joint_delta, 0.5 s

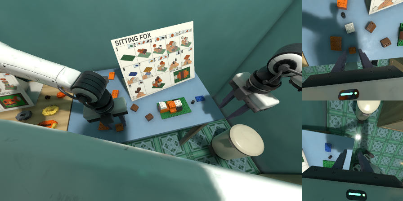R joints 67 55 -68 112 -101 97 -63, 420 -255 89, 0 0 -100, -89 -45 0, 47. L joints 99 53 -120 140 -104 72 115, 280 196 46, 1 0 -100, 46 -89 0, 48. Torso joints 318. Head 12 57. Camera 138 15 513, 53 11 -84, 21 -98 0

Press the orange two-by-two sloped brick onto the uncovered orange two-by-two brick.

R500500500500500500500500 L461490483485450483511500
